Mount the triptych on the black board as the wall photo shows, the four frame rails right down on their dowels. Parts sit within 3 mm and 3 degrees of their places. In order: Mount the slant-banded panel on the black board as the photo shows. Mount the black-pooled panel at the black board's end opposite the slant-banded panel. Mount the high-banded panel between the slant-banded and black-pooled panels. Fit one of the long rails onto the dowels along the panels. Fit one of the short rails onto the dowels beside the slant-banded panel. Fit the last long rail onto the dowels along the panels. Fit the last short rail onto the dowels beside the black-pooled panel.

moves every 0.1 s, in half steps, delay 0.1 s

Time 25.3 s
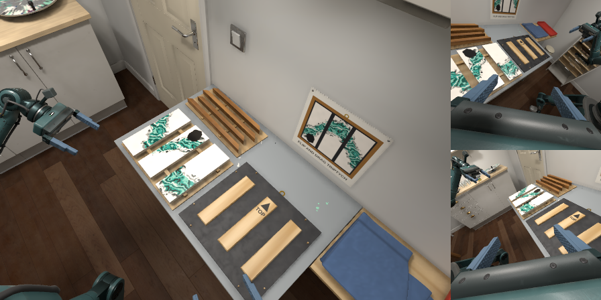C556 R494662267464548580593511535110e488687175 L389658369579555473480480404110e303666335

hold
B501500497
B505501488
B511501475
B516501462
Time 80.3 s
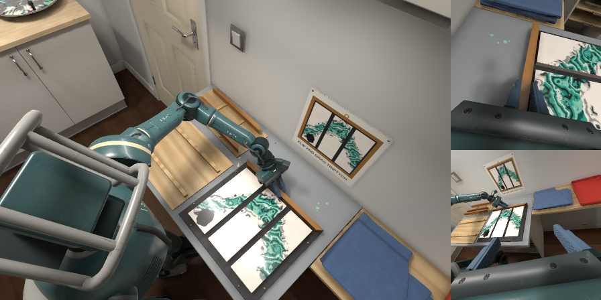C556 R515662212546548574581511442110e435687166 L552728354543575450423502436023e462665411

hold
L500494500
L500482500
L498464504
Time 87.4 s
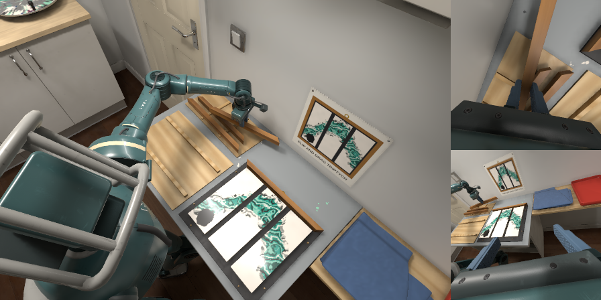C556 R515662212546548574581511442110e435687166 L518714428507599510447512416019e439650421

L527496379496468500500
L529498379496468500500
L529498379498468500500
L529498377498468502500
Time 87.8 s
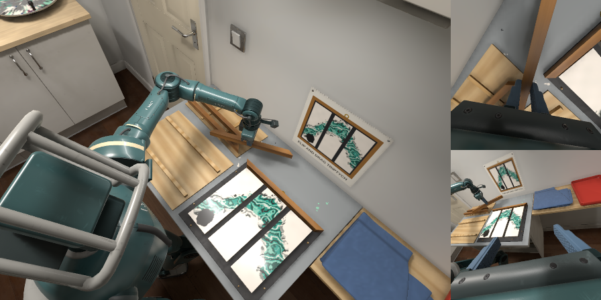C556 R515662212546548574581511442110e435687166 L524713403505599510468511406019e449650419

L529498379496468502500
L529500379496468500500
L529500379498468500500
L529498379498468500500
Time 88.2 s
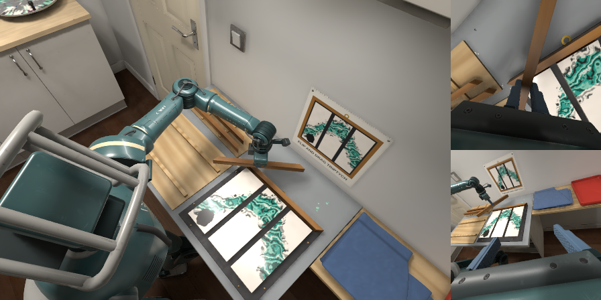C556 R515662212546548574581511442110e435687166 L530713374502600509493509401019e469652409

L529498379498468500500e574504438
L529500379498468500500e572498432
L529502379498468500500
L529502379498468500500
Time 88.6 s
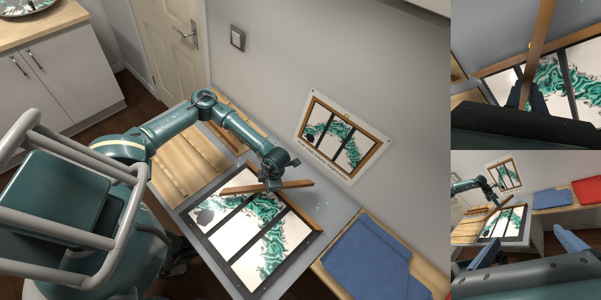C556 R515663212546548574581511442110e435688166 L537713348499600508517508402019e485652394

L529498377496468498500
L527500379496468498500
L529502379498468498500
L529504379498468500500
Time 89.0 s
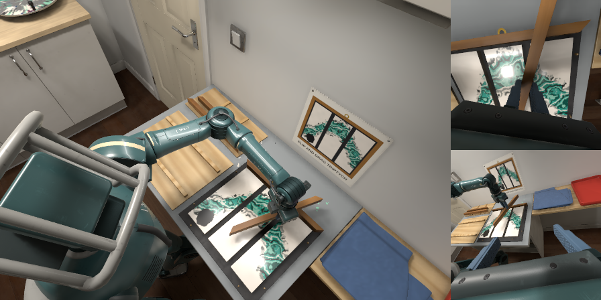C556 R515662212546548574581511442110e435687166 L543713322498600506539506408019e496654374

L527506381498468500500
L527508385498470498500
L523518403498476498500
L518528424498482498500
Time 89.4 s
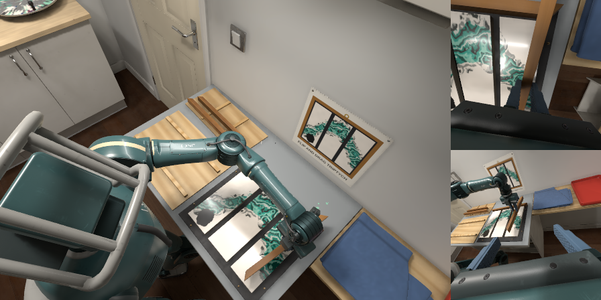C556 R515662212546548574581511442110e435687166 L549715298498600505559505419019e502656350

L511538458500488498500
L504542484
L502534498
L502524500
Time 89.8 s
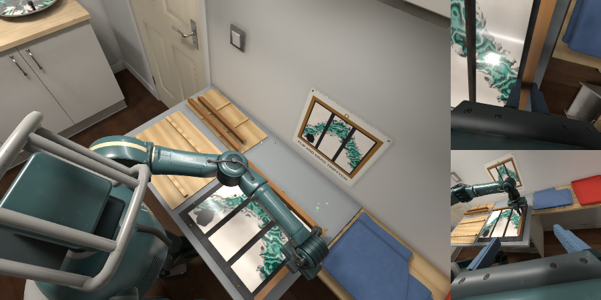C556 R515662212546548574581511442110e435687166 L550723290498600504565505424019e501660343

L500510500
hold
hold
hold
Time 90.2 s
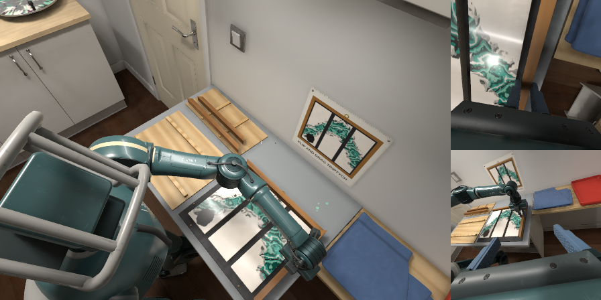C556 R515662212546548574581511442110e435687166 L550725290498600504564504424019e501661342

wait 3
L498500502
L496502506
L496502506500500502500
L496502504
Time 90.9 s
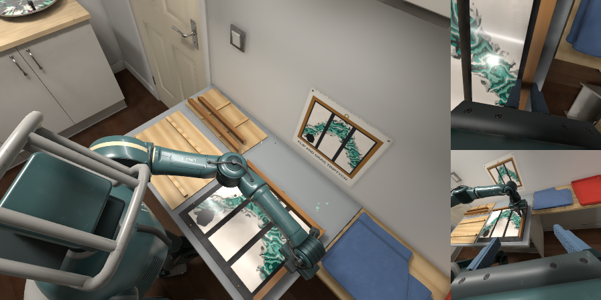C556 R515662212546548574581511442110e435687166 L550726291498600504564505424019e501661344

L498502502
L498504502
L500508502
L500512500
